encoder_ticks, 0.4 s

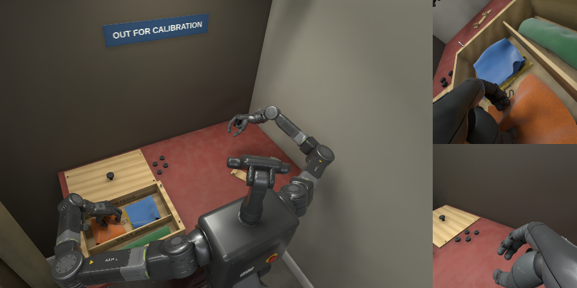R joints 69 67 -56 86 116 -59 7, 522 -294 1092, -10 64 -76, 96 25 9, 22, tips 15 28 125, 24 66 125, 6 66 126, -10 41 66, -21 39 60. L joints 60 66 -70 77 120 -75 -90, 428 377 876, 0 -3 -100, 0 100 -3, 38, tips 15 -24 123, 24 -77 125, 6 -76 124, -10 -41 59, -21 -40 53. Torso joints 320. Base. Camera -318 369 2026, 59 -41 -69, -49 -87 9
2839,2808,1411,3030,3373,1381,2129,22,15,28,125,24,66,125,6,66,126,-10,41,66,-21,39,60,2736,2803,1248,2920,3414,1190,1025,38,15,-24,123,24,-77,125,6,-76,124,-10,-41,59,-21,-40,53,320,0,0,2048

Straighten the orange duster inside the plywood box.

2839,2807,1410,3030,3372,1381,2130,22,15,28,124,24,65,125,6,66,125,-10,40,65,-21,39,59,2734,2804,1247,2914,3409,1189,1020,39,15,-21,124,23,-73,125,6,-76,125,-10,-41,63,-21,-40,56,320,0,0,2048
